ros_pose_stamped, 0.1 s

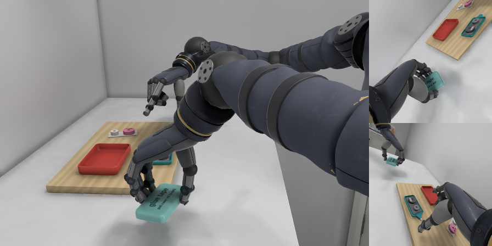R 551 -207 104, 13 39 -91, 71 61 36, 71, tips 15 -12 123, 15 105 124, 6 44 74, -10 40 66, -21 39 60. L 533 124 79, -1 0 -100, -91 42 1, 44, tips 14 -19 124, 21 -78 126, 4 -77 125, -12 -77 122, -28 -72 109. Base. Camera 501 610 372, 0 -94 -34, -100 1 -3
right_pose: {position: {x: 0.5510, y: -0.2072, z: 0.1044}, orientation: {x: -0.391, y: -0.896, z: -0.210, w: 0.017}}
right_gripper: {position: 0.0710}
right_thumb: {thumb_x: 0.0149, thumb_y: -0.0116, thumb_z: 0.1232}
right_index: {index_x: 0.0151, index_y: 0.1048, index_z: 0.1240}
right_middle: {middle_x: 0.0059, middle_y: 0.0439, middle_z: 0.0745}
right_ring: {ring_x: -0.0098, ring_y: 0.0399, ring_z: 0.0663}
right_little: {little_x: -0.0213, little_y: 0.0391, little_z: 0.0599}
left_pose: {position: {x: 0.5330, y: 0.1239, z: 0.0795}, orientation: {x: 0.538, y: -0.843, z: -0.003, w: 0.003}}
left_gripper: {position: 0.0440}
left_thumb: {thumb_x: 0.0144, thumb_y: -0.0186, thumb_z: 0.1240}
left_index: {index_x: 0.0208, index_y: -0.0777, index_z: 0.1256}
left_middle: {middle_x: 0.0042, middle_y: -0.0775, middle_z: 0.1253}
left_ring: {ring_x: -0.0123, ring_y: -0.0772, ring_z: 0.1218}
left_little: {little_x: -0.0275, little_y: -0.0721, little_z: 0.1092}
base: {forward: 0.0000, left: 0.0000, turn_left: 0.000}

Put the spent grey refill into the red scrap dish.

right_pose: {position: {x: 0.5514, y: -0.2013, z: 0.1020}, orientation: {x: -0.393, y: -0.898, z: -0.198, w: 0.016}}
right_gripper: {position: 0.0571}
right_thumb: {thumb_x: 0.0149, thumb_y: -0.0006, thumb_z: 0.1242}
right_index: {index_x: 0.0150, index_y: 0.0928, index_z: 0.1250}
right_middle: {middle_x: 0.0059, middle_y: 0.0439, middle_z: 0.0744}
right_ring: {ring_x: -0.0098, ring_y: 0.0399, ring_z: 0.0662}
right_little: {little_x: -0.0213, little_y: 0.0389, little_z: 0.0599}
left_gripper: {position: 0.0295}
left_thumb: {thumb_x: 0.0159, thumb_y: -0.0504, thumb_z: 0.1143}
left_index: {index_x: 0.0203, index_y: -0.0591, index_z: 0.1216}
left_middle: {middle_x: 0.0040, middle_y: -0.0668, middle_z: 0.1229}
left_ring: {ring_x: -0.0127, ring_y: -0.0734, ring_z: 0.1208}
left_little: {little_x: -0.0275, little_y: -0.0720, little_z: 0.1092}
base: {forward: 0.0001, left: 0.0000, turn_left: 0.000}
